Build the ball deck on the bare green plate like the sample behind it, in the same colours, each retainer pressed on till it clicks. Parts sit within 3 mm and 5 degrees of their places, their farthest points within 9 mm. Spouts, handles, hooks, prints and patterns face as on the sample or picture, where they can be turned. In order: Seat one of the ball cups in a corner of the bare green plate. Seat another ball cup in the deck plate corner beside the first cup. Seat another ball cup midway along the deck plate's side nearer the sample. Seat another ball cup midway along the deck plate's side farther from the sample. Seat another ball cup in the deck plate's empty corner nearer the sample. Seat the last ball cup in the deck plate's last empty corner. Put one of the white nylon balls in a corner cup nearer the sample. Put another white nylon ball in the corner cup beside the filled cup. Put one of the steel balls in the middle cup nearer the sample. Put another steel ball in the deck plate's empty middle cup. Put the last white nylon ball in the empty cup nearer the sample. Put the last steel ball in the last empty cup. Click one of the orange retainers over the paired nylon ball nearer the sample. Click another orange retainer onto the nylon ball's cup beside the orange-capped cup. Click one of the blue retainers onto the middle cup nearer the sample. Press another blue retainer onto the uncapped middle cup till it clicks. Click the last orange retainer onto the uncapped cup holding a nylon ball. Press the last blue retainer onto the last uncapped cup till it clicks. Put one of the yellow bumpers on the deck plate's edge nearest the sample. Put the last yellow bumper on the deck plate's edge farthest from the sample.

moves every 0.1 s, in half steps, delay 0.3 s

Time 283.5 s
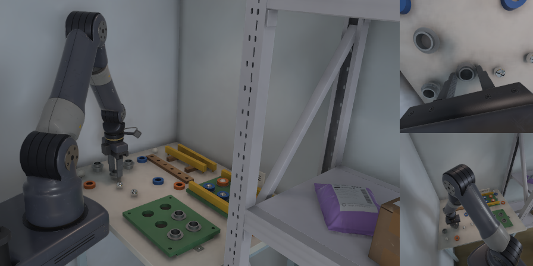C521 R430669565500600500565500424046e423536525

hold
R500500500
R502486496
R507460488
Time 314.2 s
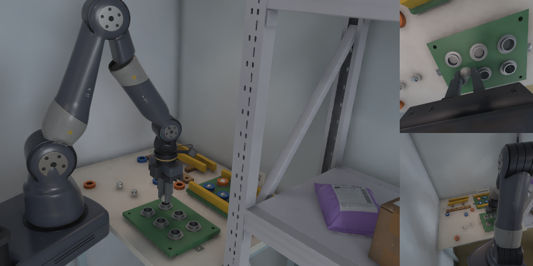C521 R480656503499600501565501424023e445523484

R559516455
R534518475
R512514492
R502506499499500498500
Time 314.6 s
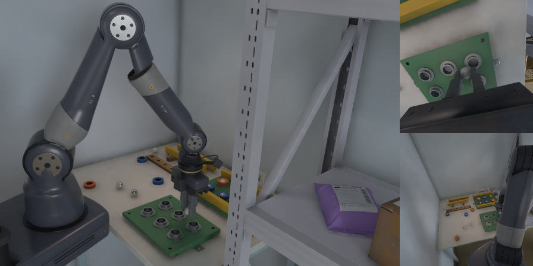C521 R500658488499600501565501424023e456527478

hold
hold
hold
hold
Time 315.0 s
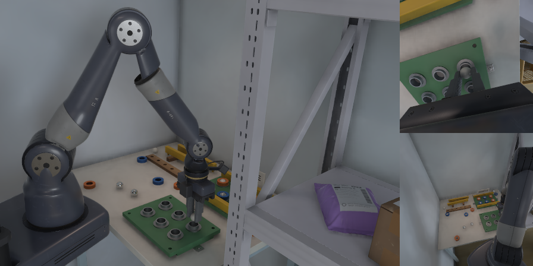C521 R502661486500600500565500424023e460530477

R498500501
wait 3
R497508499
R494514499
R497518499
R500518500
R500516500
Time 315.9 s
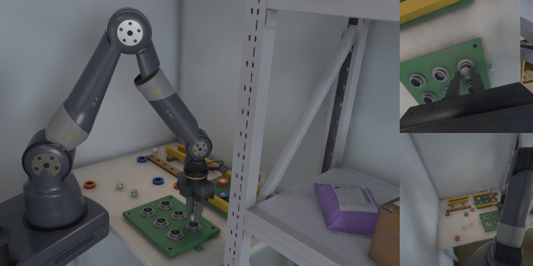C521 R502661486500600500565500424023e461530477

R500512500
hold
hold
R499504498500500500514
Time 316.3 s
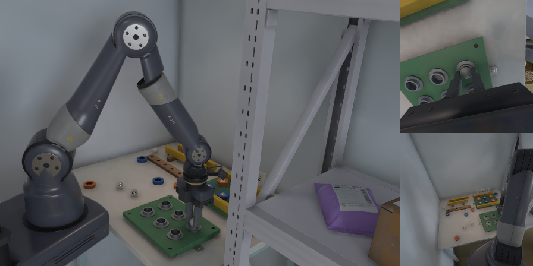C521 R502665486500600500565500424023e463532478

hold
hold
hold
R498502501
